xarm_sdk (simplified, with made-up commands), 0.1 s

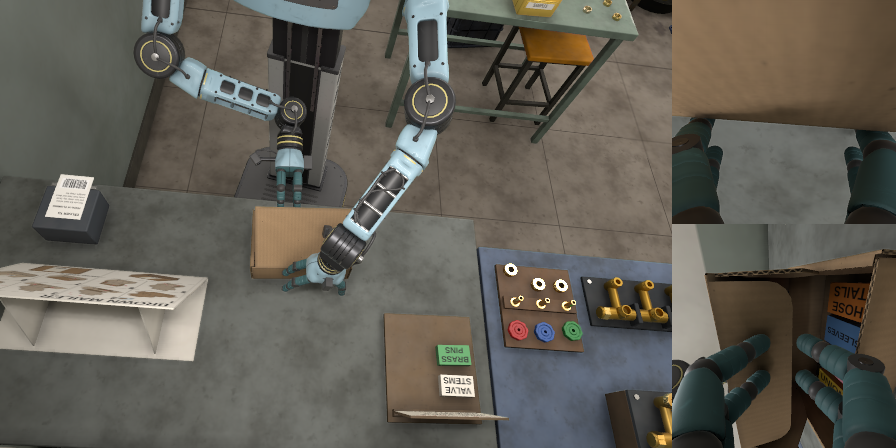R 437 90 129, 90 23 -36, -35 -9 -93, 22, tips 19 -19 131, 19 19 131, -19 19 131, -19 -21 131. L 569 189 54, 2 -17 -98, -23 96 -17, 112, tips 18 66 132, 19 -67 131, -19 -66 131, -19 66 131. Base. Camera 934 198 1062, -46 1 -89, -21 97 12
right.set_servo_cartesian([437.1, 89.7, 129.1, -111.0, 0.1, -75.6])
right.set_gripper_position(166)
right.move_thumb(18.6, -19.2, 131.1)
right.move_index(18.6, 18.8, 131.1)
right.move_middle(-18.6, 18.6, 130.9)
right.move_ring(-18.6, -20.9, 131.1)
left.set_servo_cartesian([569.5, 188.9, 53.7, -170.0, -1.0, -166.7])
left.set_gripper_position(850)
left.move_thumb(18.5, 65.7, 131.5)
left.move_index(18.6, -67.1, 131.2)
left.move_middle(-18.6, -66.4, 130.8)
left.move_ring(-18.6, 66.2, 131.0)
base.move(0.0, 0.0, 0.0)

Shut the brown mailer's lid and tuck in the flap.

right.set_servo_cartesian([439.7, 89.5, 129.3, -111.1, 0.0, -75.8])
right.set_gripper_position(170)
right.move_thumb(18.6, -19.1, 131.2)
right.move_index(18.6, 20.0, 131.1)
right.move_middle(-18.6, 19.8, 131.0)
right.move_ring(-18.6, -20.1, 132.1)
left.set_servo_cartesian([568.0, 187.7, 52.7, -170.1, -1.0, -167.3])
left.move_thumb(18.7, 66.4, 131.8)
left.move_index(18.6, -68.0, 130.2)
left.move_ring(-18.6, 65.7, 131.2)
